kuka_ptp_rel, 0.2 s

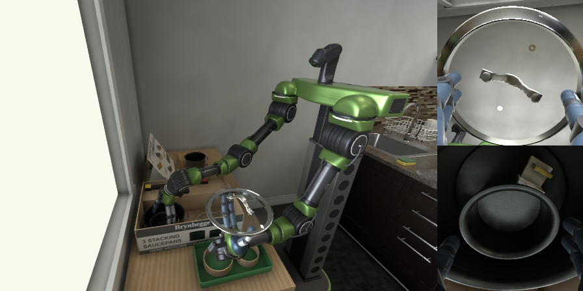R joints -25 54 41 -40 -76 -86, 785 37 80, 26 15 -95, -51 86 0, 124, tips 0 -71 146, 12 70 146, -12 70 146. L joints 9 17 79 -140 -87 86, 554 369 365, 0 0 100, -17 99 0, 122, tips 0 72 147, 12 -67 149, -12 -68 149. Torso joints 557. Base. Camera 730 784 768, -24 -88 -40, -97 25 3

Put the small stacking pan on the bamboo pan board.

R: PTP_REL {A1 0.01, A2 0.36, A3 -2.13, A4 -0.31, A5 1.36, A6 1.18}
R: GRIP(123.4)
L: GRIP(126.1)
